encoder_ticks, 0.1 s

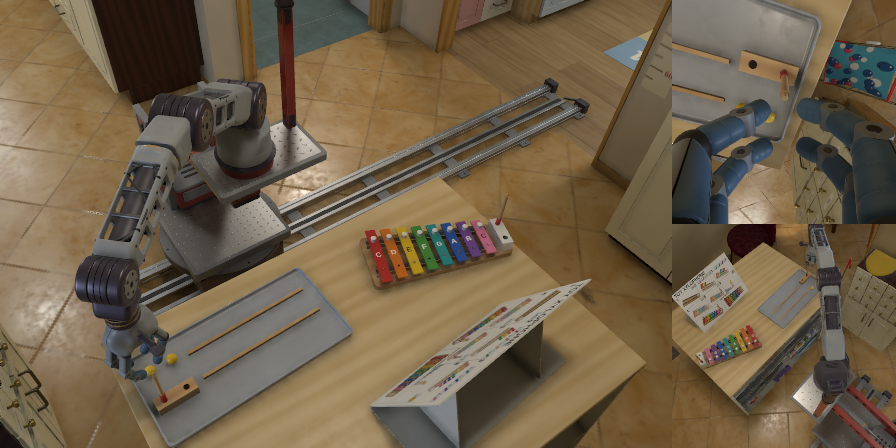R joints 43 53 46 0 81 28, 849 -503 170, 0 0 -100, 33 -94 0, 20, tips 18 -18 147, 18 18 147, -18 18 146, -18 -18 147. Torso joints 333. Base. Camera 1509 -539 1204, -54 39 -75, 56 83 2
2536,2647,2572,2050,2970,2361,20,18,-18,147,18,18,147,-18,18,146,-18,-18,147,333,0,0,2048

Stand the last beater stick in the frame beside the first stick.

2536,2651,2573,2049,2965,2362,20,18,-18,147,18,18,146,-18,18,146,-18,-18,146,333,0,0,2048
